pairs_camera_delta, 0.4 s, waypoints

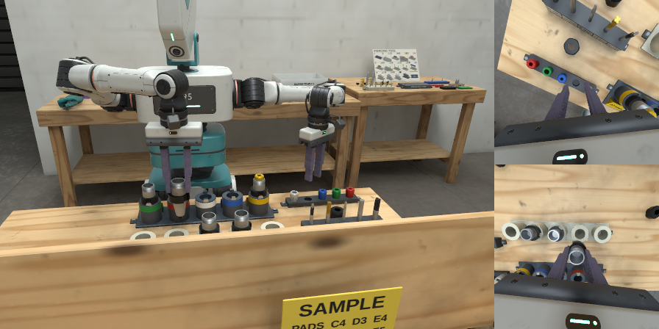R -174 57 923, -1 92 39, -100 1 -5, 37. L 217 35 1197, -2 92 39, -71 26 -65, 39. Base. Camera 611, 1 -92 -39

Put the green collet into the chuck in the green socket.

R: position x=+0 y=-2 z=-1 grip=-35 | L: position x=+91 y=+24 z=+42 rotation rx=+0.0 ry=-5.9 rz=-3.1 | base forward=+0 left=+0 turn_left=+0.0
